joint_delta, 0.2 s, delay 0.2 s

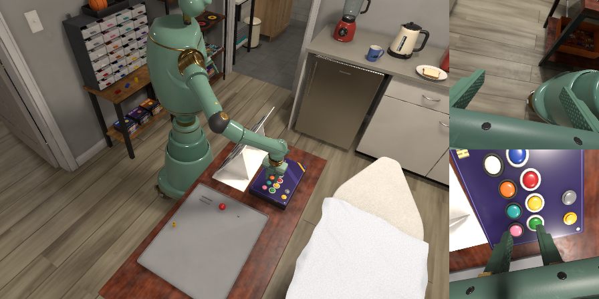R joints 41 70 -59 68 -120 77 103, 394 -581 841, 0 -1 -100, 77 -63 0, 35. L joints -67 47 25 127 88 -34 -43, 209 352 867, 49 -42 -77, -65 -76 0, 110. Torso joints 391. Base. Camera 7 -1426 1930, 12 70 -71, 99 -14 3

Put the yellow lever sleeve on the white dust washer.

R348624522544670367560496 L500500500500499500501500 B500500500
